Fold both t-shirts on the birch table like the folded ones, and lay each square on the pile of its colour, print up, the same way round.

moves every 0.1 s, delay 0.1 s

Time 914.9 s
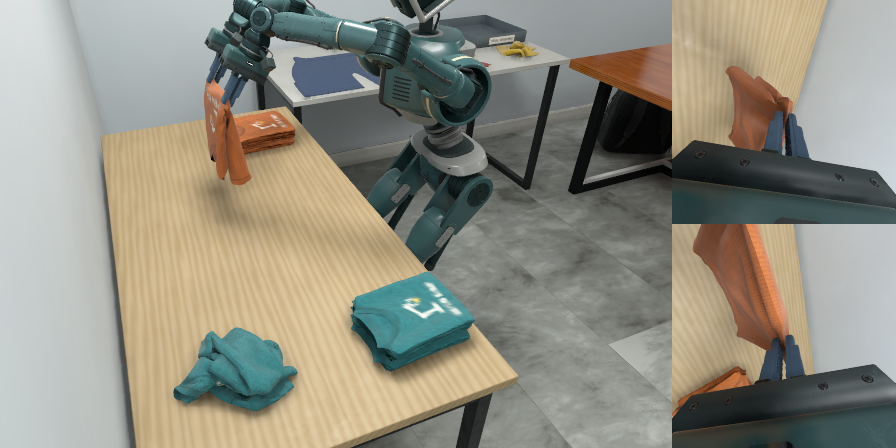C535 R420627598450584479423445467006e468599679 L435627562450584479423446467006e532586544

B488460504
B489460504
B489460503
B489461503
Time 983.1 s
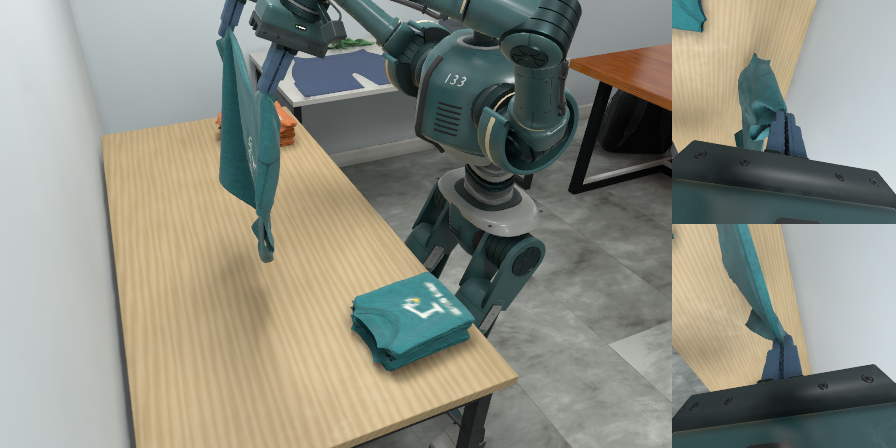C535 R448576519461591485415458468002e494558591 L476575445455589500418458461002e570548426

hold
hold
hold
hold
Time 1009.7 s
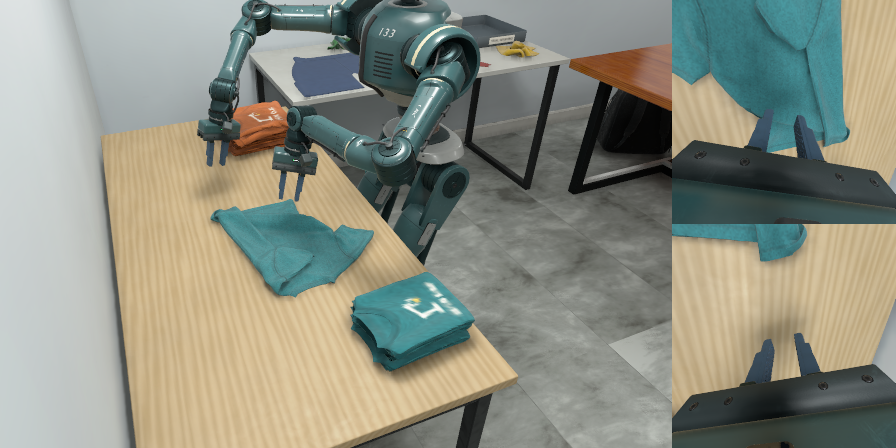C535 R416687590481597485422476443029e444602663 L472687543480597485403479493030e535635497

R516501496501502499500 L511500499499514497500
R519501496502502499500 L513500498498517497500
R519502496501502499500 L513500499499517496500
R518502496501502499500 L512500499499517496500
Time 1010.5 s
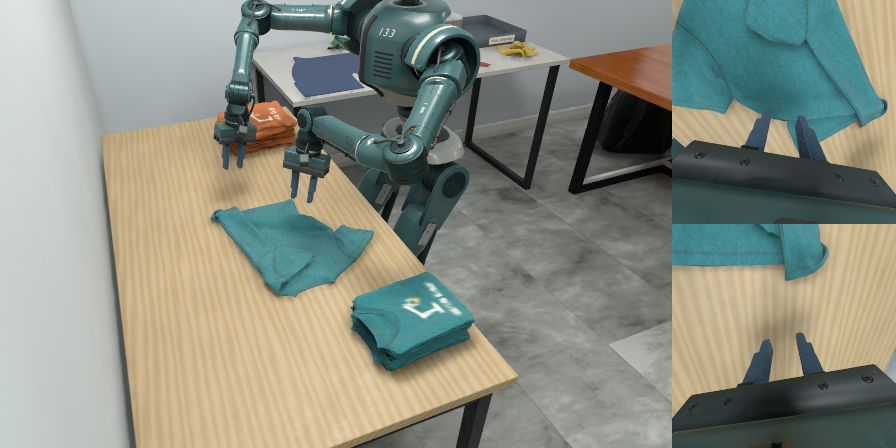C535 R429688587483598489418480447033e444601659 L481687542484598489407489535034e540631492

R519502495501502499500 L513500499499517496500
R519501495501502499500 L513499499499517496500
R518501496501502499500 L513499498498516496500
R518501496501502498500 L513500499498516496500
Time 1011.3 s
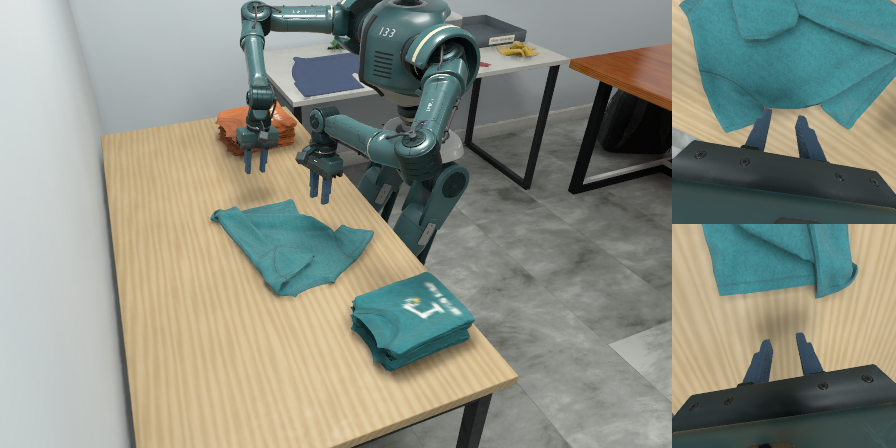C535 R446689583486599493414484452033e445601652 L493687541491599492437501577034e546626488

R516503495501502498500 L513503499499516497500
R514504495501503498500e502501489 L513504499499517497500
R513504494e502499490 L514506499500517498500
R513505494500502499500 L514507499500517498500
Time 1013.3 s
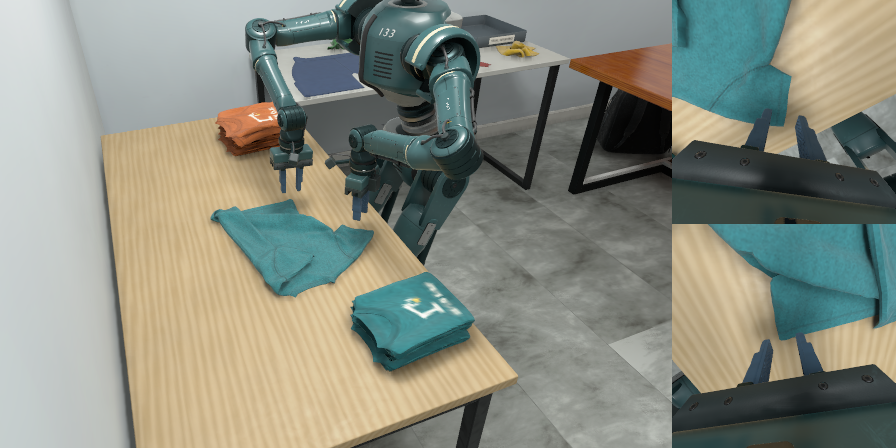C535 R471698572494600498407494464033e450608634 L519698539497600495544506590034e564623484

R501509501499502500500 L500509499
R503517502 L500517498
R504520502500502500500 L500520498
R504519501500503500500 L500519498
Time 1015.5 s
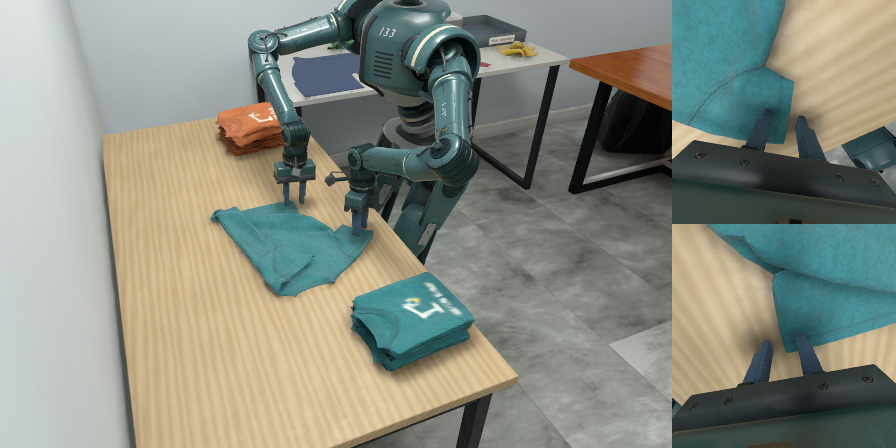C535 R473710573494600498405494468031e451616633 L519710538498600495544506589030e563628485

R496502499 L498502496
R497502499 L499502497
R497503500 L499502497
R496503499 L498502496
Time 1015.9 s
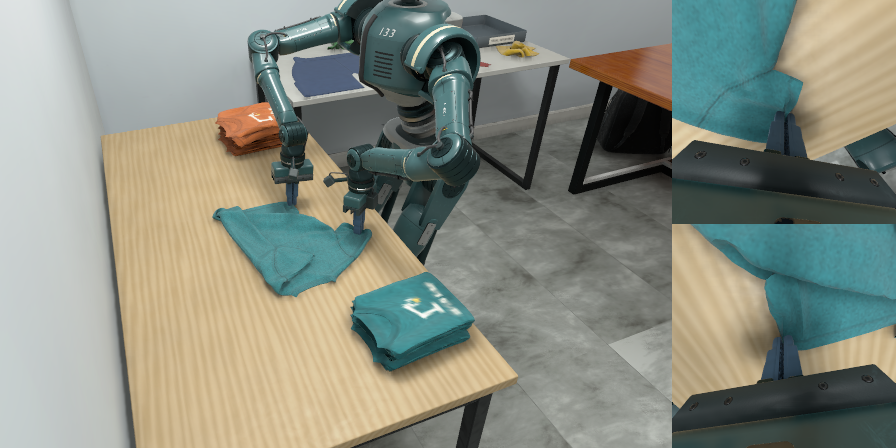C535 R471709572494600498405494468002e451616633 L518710537497600495544506589002e563627485

R495502499 L498502495
L498502495
R497503500
hold
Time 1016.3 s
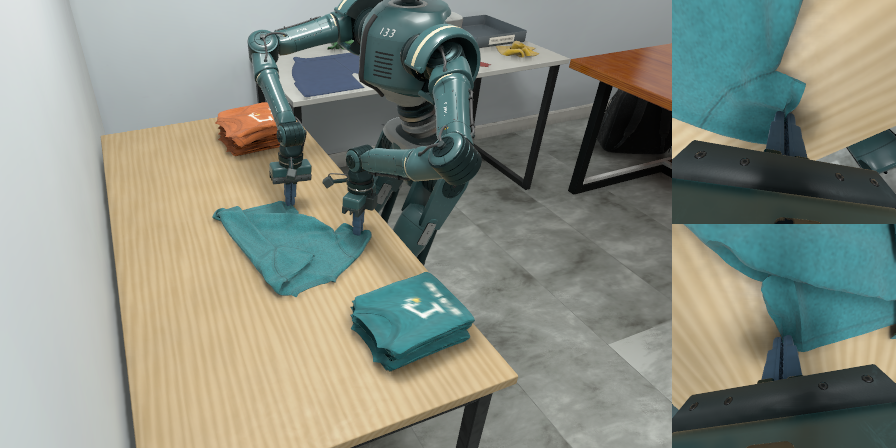C535 R470709572494600498405494468002e451616633 L517710535497600495544506589002e564627485

R499502500
hold
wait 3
R497499505 L500501499
R495495510500499500500 L500499499
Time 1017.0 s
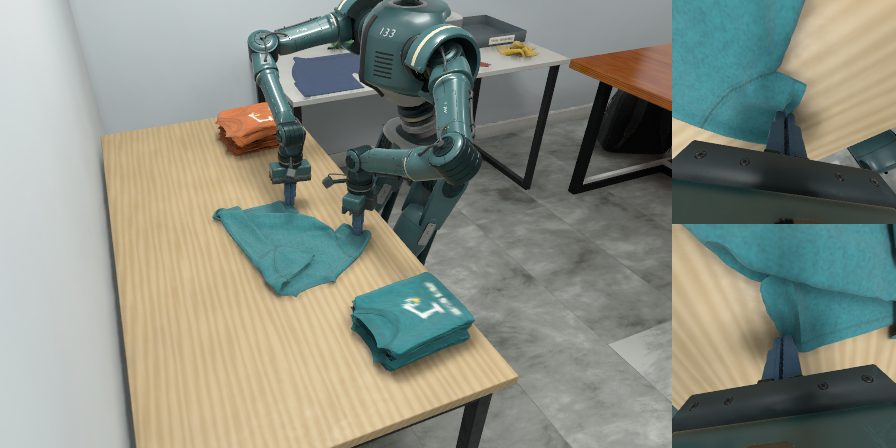C535 R470709572494600498405494468002e450616634 L517710535497600495544506589002e564627485

R494494513501496499500
R494495514502494498500 L500499499
R494498514502492497500
R494499514501490497500 L500499500
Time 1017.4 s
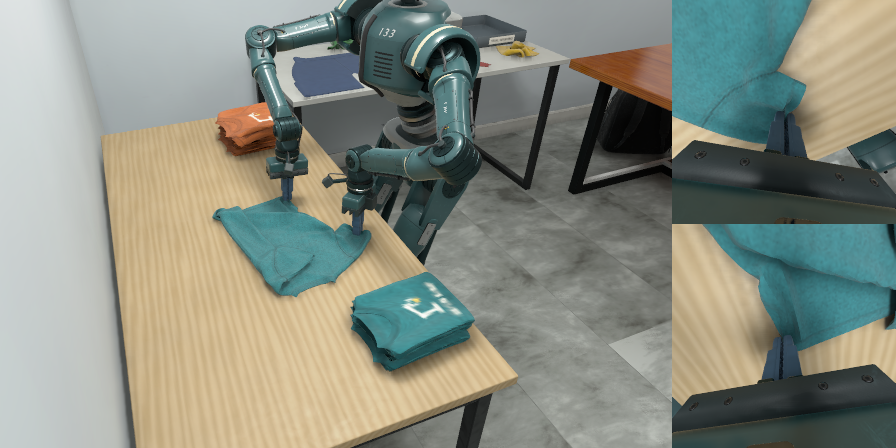C535 R467707578496600499408496462002e448614640 L517709535498600495544506590002e564627485

R494500515501490498500
R494500514501491498500
R496500508
hold
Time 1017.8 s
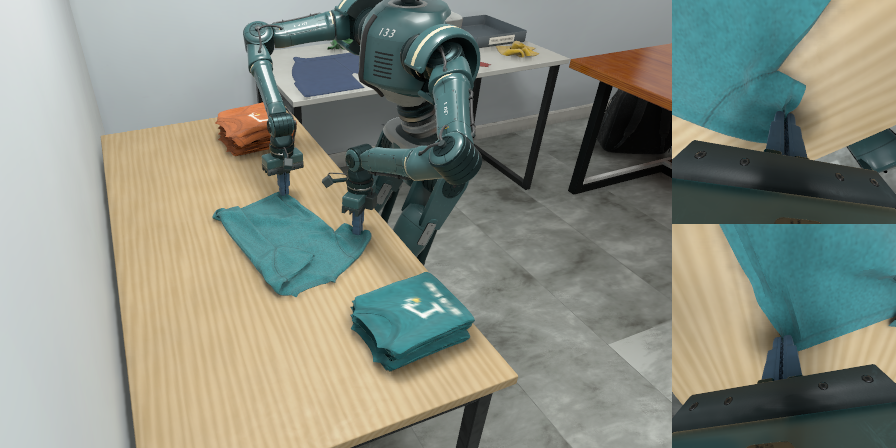C535 R464707584500600500414500449002e447613645 L517709535498600495544506590002e564627485

hold
hold
hold
R498498499501499498500 L493489496500504498500
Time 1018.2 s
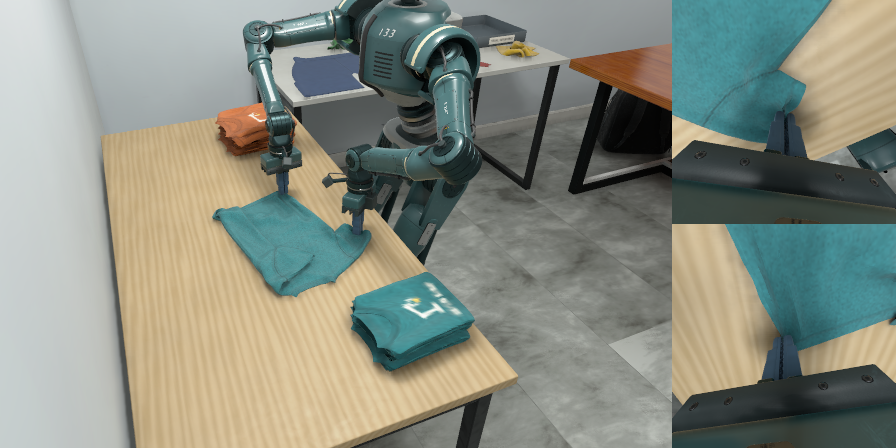C535 R464707584500600500414500449002e447613645 L517709535498600495544506590002e564627485

R496495498502499497500 L486479492499507497500
R494494497503500496500 L483475490499508496500
R495494497503500496500 L483476490500508496500
R495495496503499496500 L483477489501510495500
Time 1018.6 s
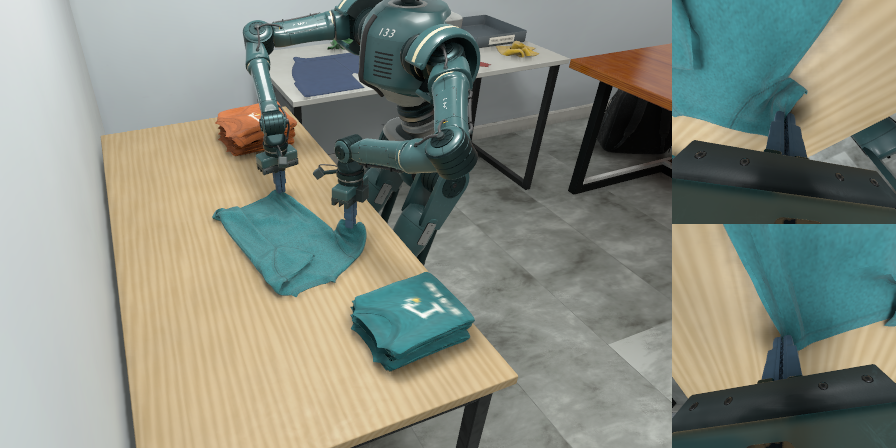C535 R462705583505600503414506449002e447612644 L512700532502600494553504585002e561623484

R494495496503499495500 L482478489501512494500
R493494496503499494500 L481479488502512493500
R492494495503499494500 L480480487502513493500
R492495495504499494500 L480483487503514493500
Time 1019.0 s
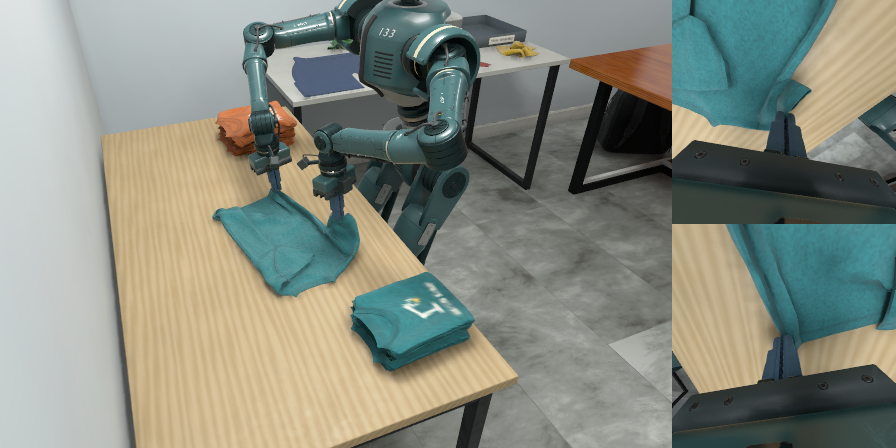C535 R459702581513599508416516448002e447613642 L502690526511599495569496572002e554617484

R493496495504499494500 L480485487504515493500
R493497496504500494500 L480489487504515494500
R492498496504500494500 L479493487504514494500
R492499495503500494500 L479499486505514493500
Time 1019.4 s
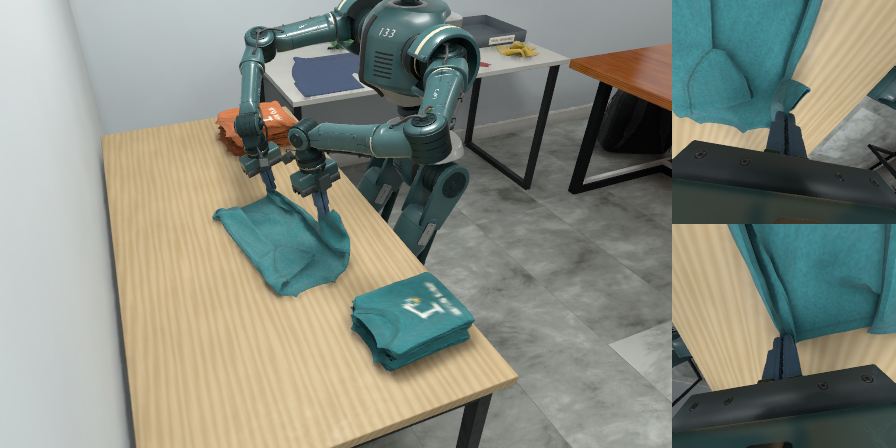C535 R456700579523596514418527449002e449616638 L494684520521598498582484555002e547616486

R493500496503500494500 L478505486506514493500e478500508
R493501496504500495500 L478511487507513494500e476503510
R492502495504500495500 L479515487507513494500
R493503495503500495500 L480517487506512495500
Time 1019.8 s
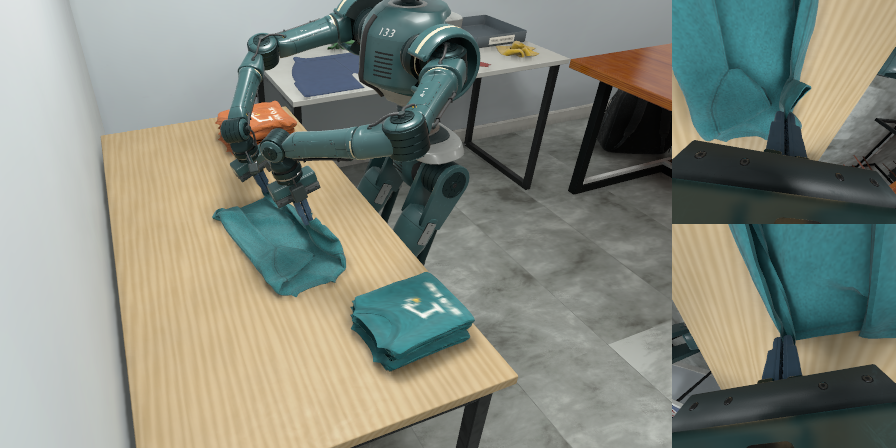C535 R452701577531593519421536450002e452620632 L484688514531595503589470535002e536617490

R493504496503500495500 L479518487506511495500
R494504496503500496500 L479518487505511496500
R494505496503500496500 L479519488505511497500
R493504496502500496500 L479519488505510497500
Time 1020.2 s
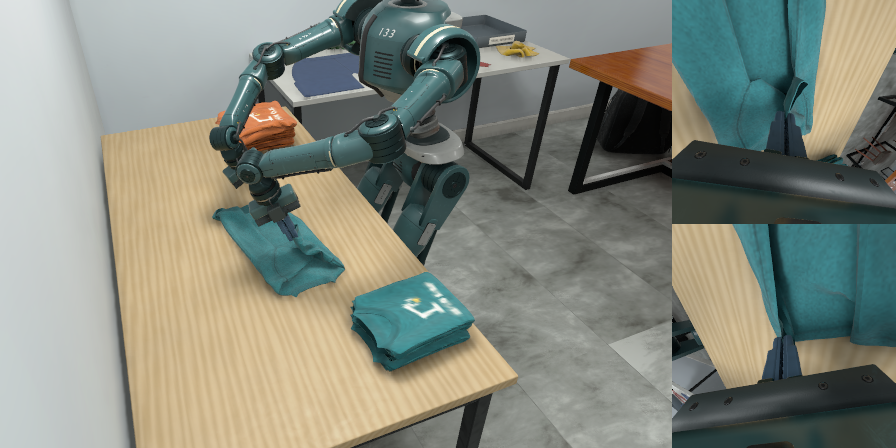C535 R449703575537590523424544452002e457624625 L475696508538592505591462517002e525622498

R494504497502500497500 L481518488505509497500
R496502498502500498500 L488511493503506498500
R499501499 L496504498
hold
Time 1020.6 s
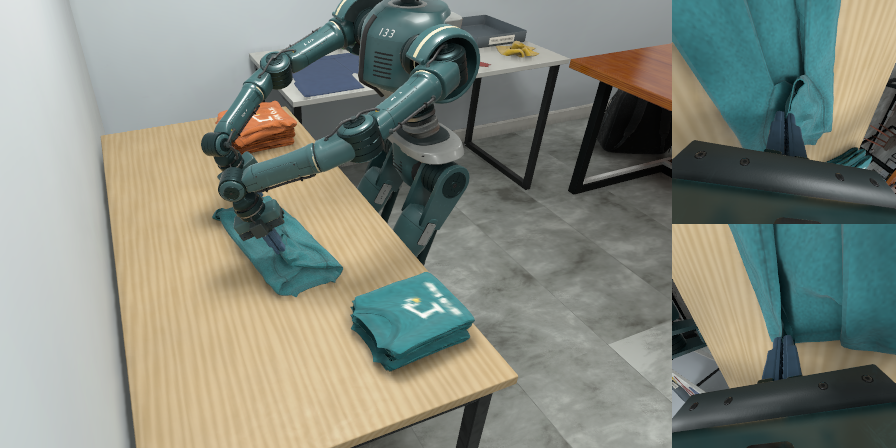C535 R448704574540588525426548453002e462627619 L469701505542591506590458507002e517626506

hold
hold
hold
R498501499499500501500 L497501497500500501500
R496501498498500503500 L494503495
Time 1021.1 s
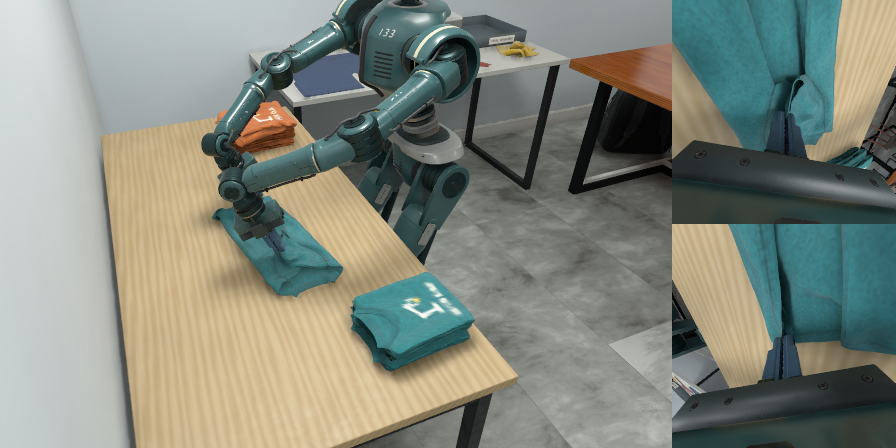C535 R448704574540588525425547453002e461627619 L469701505541591506591458507002e517626506

R495502497498500503500 L493504495500500501500
R495502497498500503500 L493504495500500502500
R496502497498501503500 L493504495500500502500
R496501498 L494503495500500502500
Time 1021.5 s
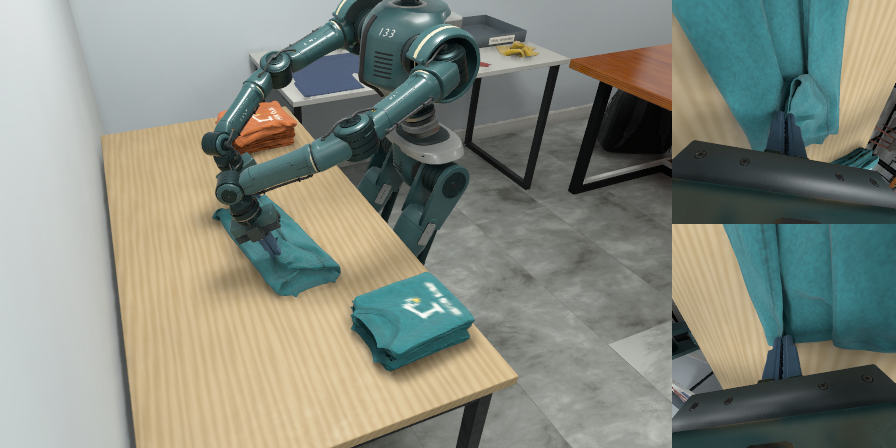C535 R446705572536591522423542452002e460627620 L466703503539592506591460507002e514627510

R497501499499500501500 L496502497
hold
hold
hold
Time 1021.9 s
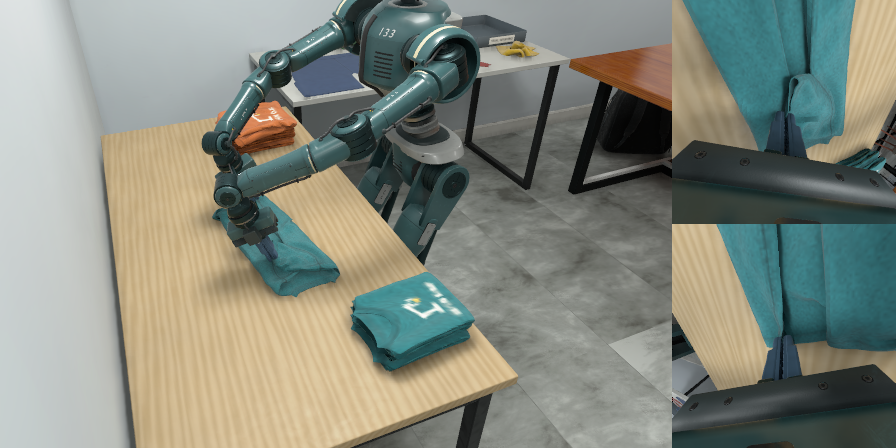C535 R445705572534592521422540452002e460627620 L465704502538592506592461507002e513628511

R500500500500500500524 L500500500500500500524
hold
R499500500 L499500500
hold
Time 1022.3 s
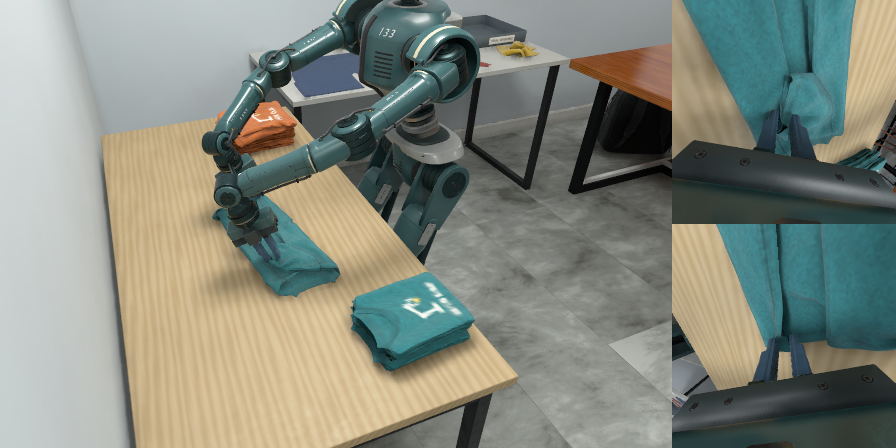C535 R444705572534592521422540452025e460627620 L465704502538592506592462507026e513628511

hold
L499500500
R499500499
L499500500
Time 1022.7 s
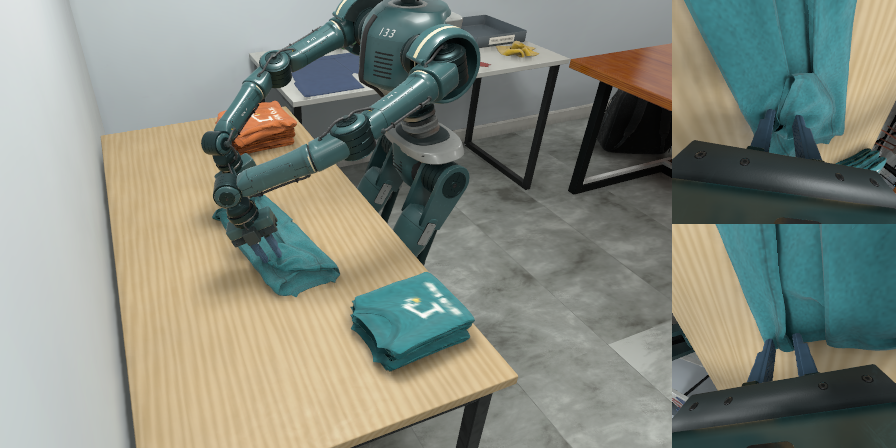C535 R444705572534592521422540452026e460627620 L464704502538592506592461507026e513628511

R499500500 L499500499
hold
hold
hold
R492496494498500505500 L490497499499500505500
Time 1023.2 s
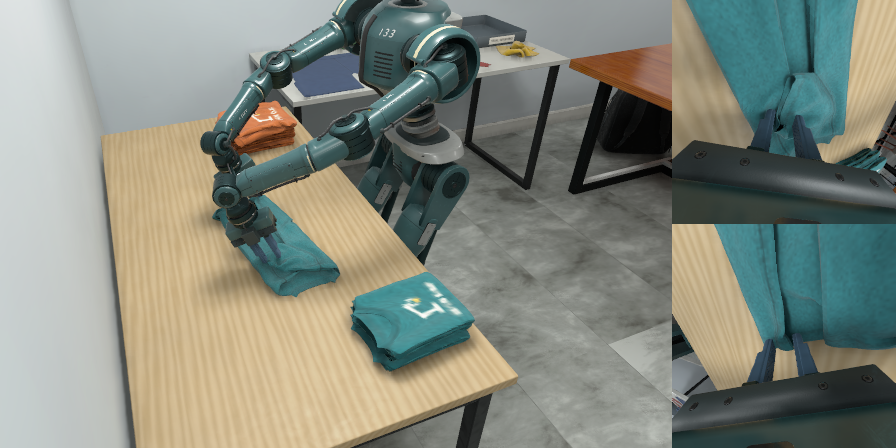C535 R444705572534592521422540452026e461627620 L464704501538592506592461507026e512628512

R485492490495501509500 L481494497498499510500
R485489492495504510500 L480490499497496510500
R489488495495507510500 L483489503497491509500
R494486499496510509500 L486486506497488508500
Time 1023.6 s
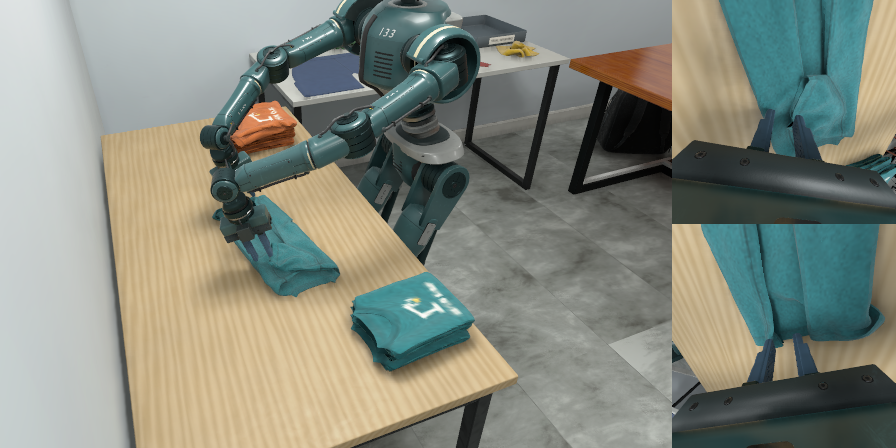C535 R439701568523596514416527453026e456621624 L457701501526596505596474512026e514625509

R497484502496512509500 L488484507496486507500
R499482504496513509500e485474523 L489483509496485507500
R500482504496512509500e489473521 L489483510497485507500
R500482504496512508500 L489483509497485507500
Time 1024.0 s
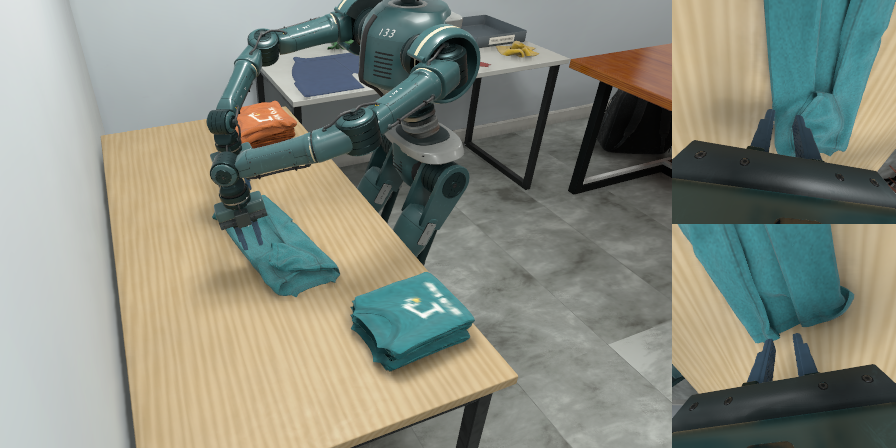C535 R438694569511599505406512468026e450610634 L452694505514599503593486534026e517620504

R501483505497512508500 L490484509497486507500
R501482505497513508500 L490483509497486507500
R500483504496512508500 L490483509498486507500
R500489503497507505500 L494490505499491504500
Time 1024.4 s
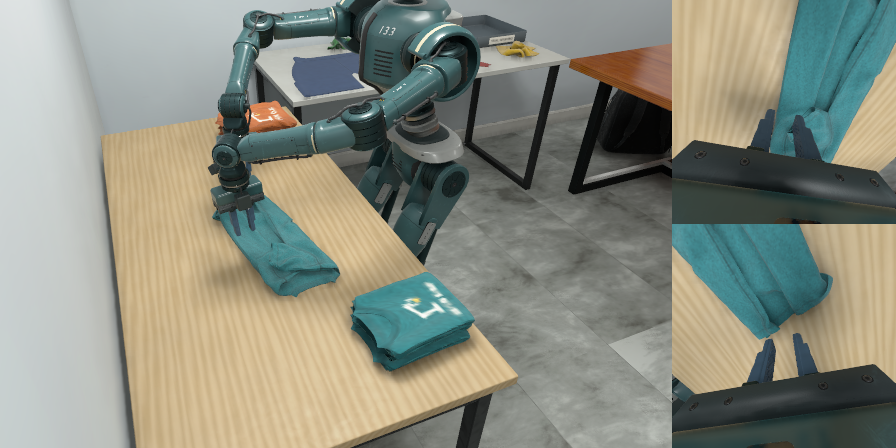C535 R438686572499600498401498486026e447601641 L447686509503600501584497554026e519616502

R500497501
hold
hold
hold
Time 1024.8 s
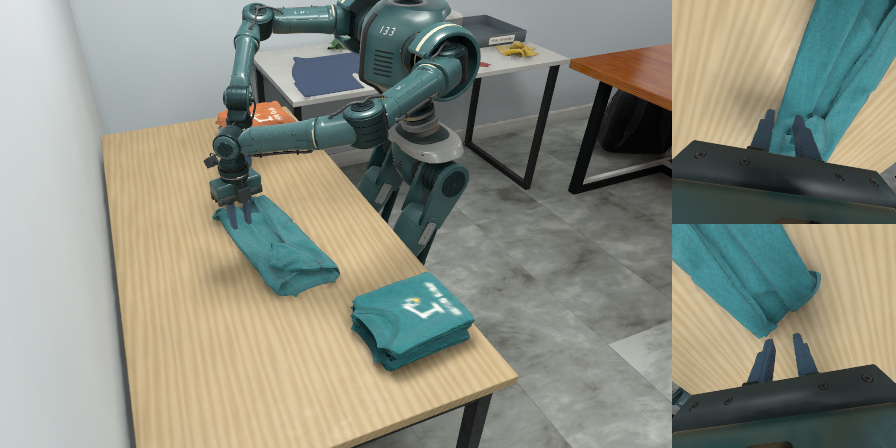C535 R438684572496600497401495490026e447600642 L446684509500600500581499559026e519616501

hold
R503501502499507501512 L495500508499493501512
R507503505498514502500 L490501517499485502500
R508503507497516502500 L488501520499482502500
R508503506496516502500 L489501519499482502500
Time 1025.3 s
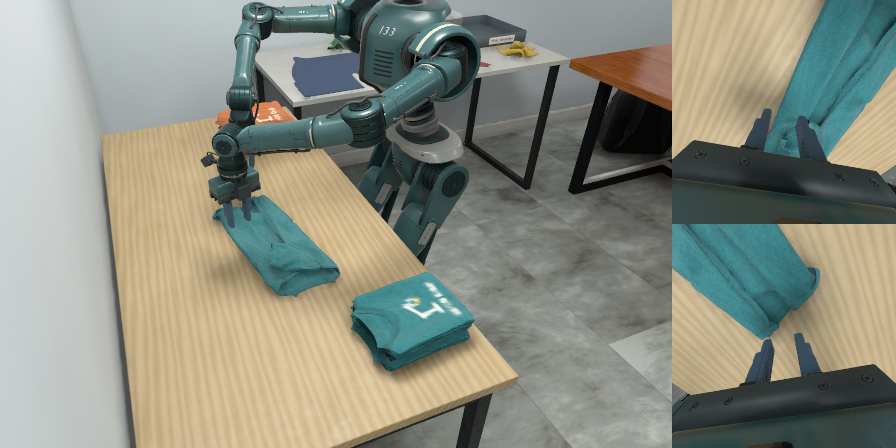C535 R440685573494600496400494500034e447599643 L444685513499600500574501567038e518616503

R507503506496516502500 L489501518499482503500
R507503506497516502500 L488501518499482503500
R508503506497516502500 L488501519500482503500
R508503506496515502500 L489501519500482503500
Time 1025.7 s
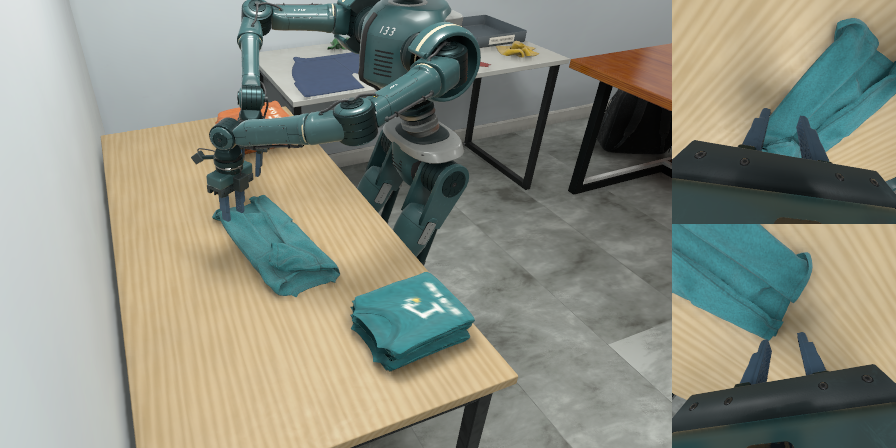C535 R443686576489599493404492525038e446597646 L439685521495600498552504585038e513617507

R508503506496516502500 L489501518499482502500
R507503506497516501500 L489501518499482502500
R506504504496515501500 L489503520499482503500
R505505502495514501500e500498501 L490505521499483503500
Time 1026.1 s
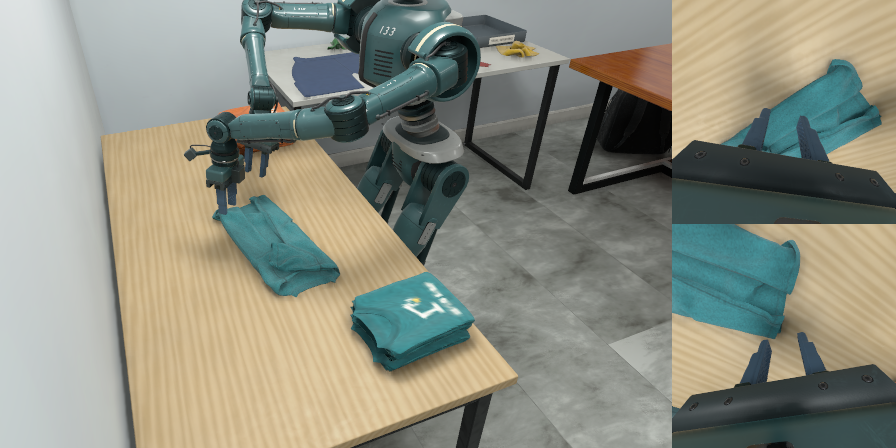C535 R446688578485598490413491548038e446596648 L434685530493600495527506596038e509617513

R504506501495511500500e500500501 L491506521498483503500
R503506500494509500500e499506503 L491507521498482503500
R501507498493509499500e498507507 L491509522498482503500
R500507497493509499500e498509506 L492509523497482503500
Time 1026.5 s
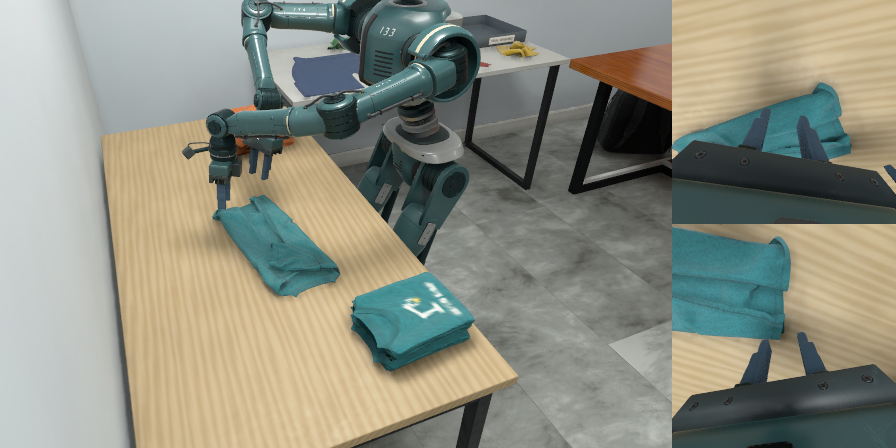C535 R448690579482597484424496565038e445598650 L429688540490599490496510599038e503619522

R501508497494508500500e499508504 L492509523497483503500
R501508497493508500500 L492509523498483503500
R500507497493509499500 L493510522498482503500
R500506497493509499500 L492508523497482503500
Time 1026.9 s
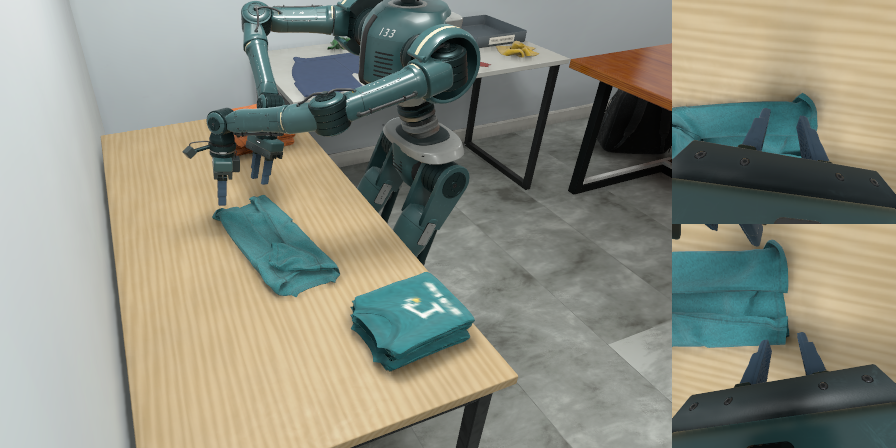C535 R448694577480595477433504574038e445602652 L425693550489598484469512594038e499623533

R501508497493509499500 L492510524497483503500
R501507497494508500500 L492509521498484503500
R500504498496505500500 L495505513499490502500
hold
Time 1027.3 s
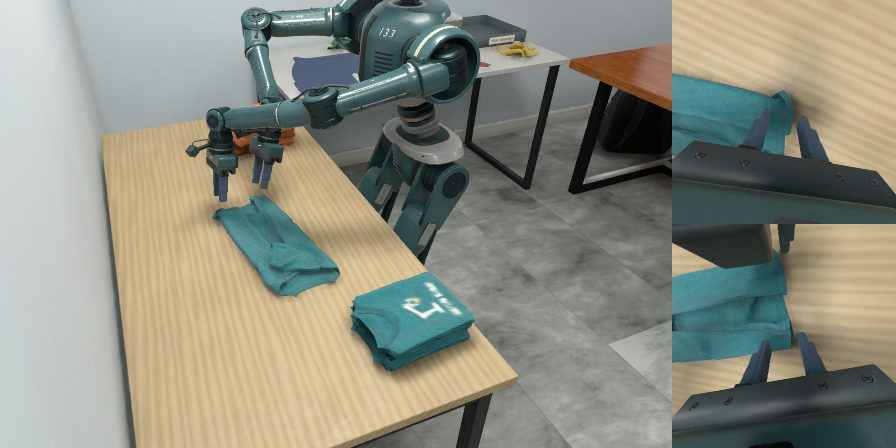C535 R449697576478593471443512581038e445607654 L422697560490597478446514583038e496625547

L500500500
hold
R500501500 L500502499
R501508499 L501509498
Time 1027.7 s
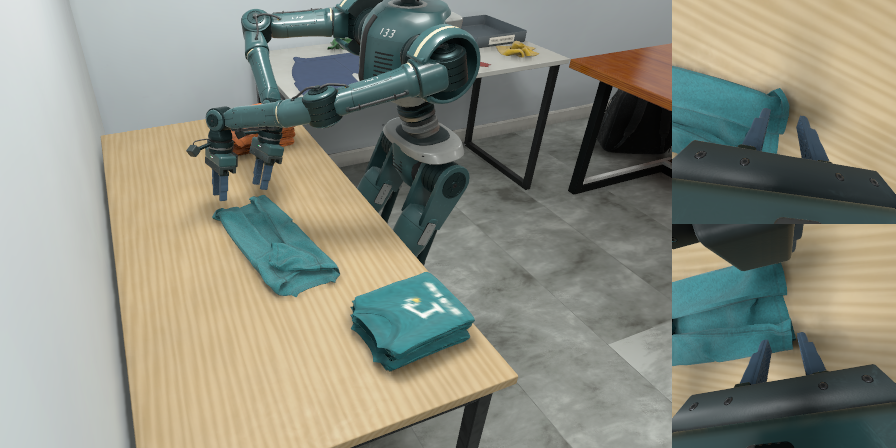C535 R449697576478593470444513582038e445607654 L422697560490597478446514583038e496625547

R502517497 L502516496
R502520497500500501500 L503519495
R502518497 L503519495
R502511498 L501511497
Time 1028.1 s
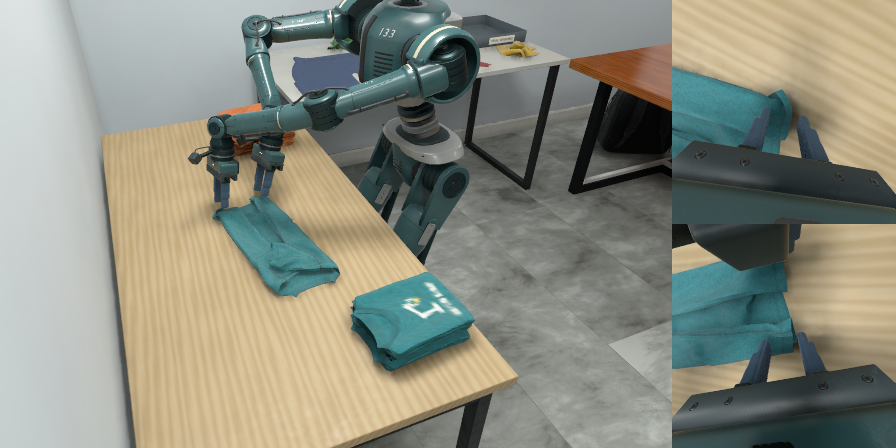C535 R449704575477593470444512582038e445613651 L423704558490597478446514583038e497629548

L500504499
L500500500
hold
hold
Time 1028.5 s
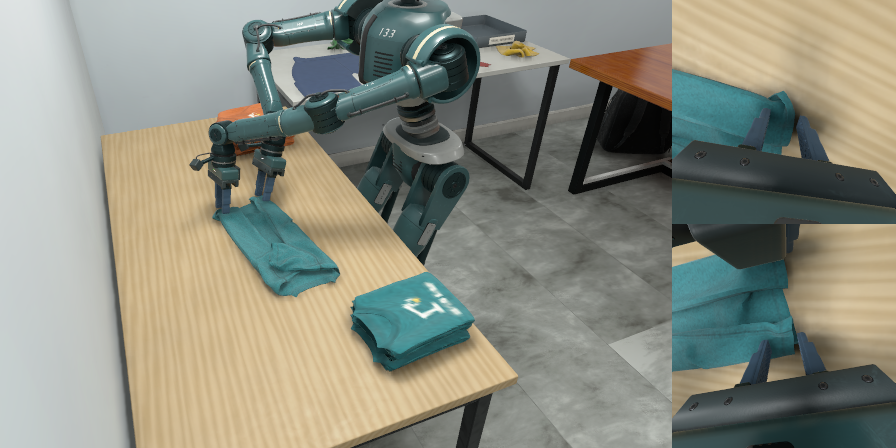C535 R450706575477593470444512582038e445614651 L423706558490597478446514583038e497629548

hold
R500502500 L500502500
R499507500 L499507500
R499510500 L499509500
R500507500 L500507500
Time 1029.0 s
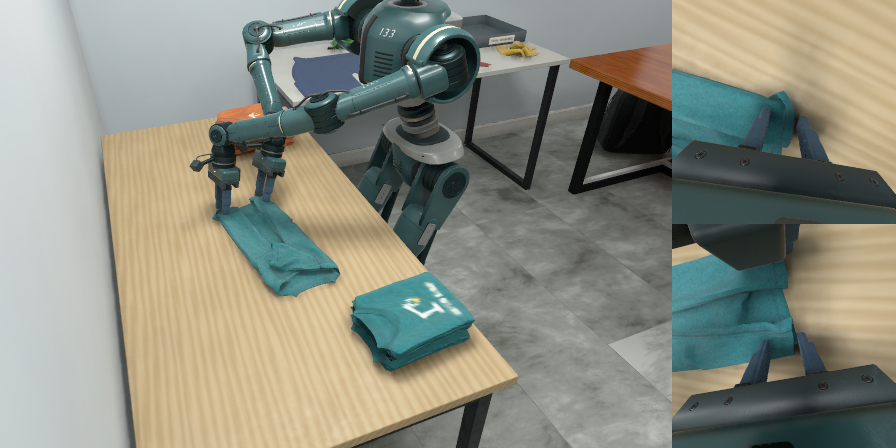C535 R449707575477593470444512582038e446615651 L423707558490597478446514583038e497630550

R500504499 L500504500
L500504500
hold
L500504500
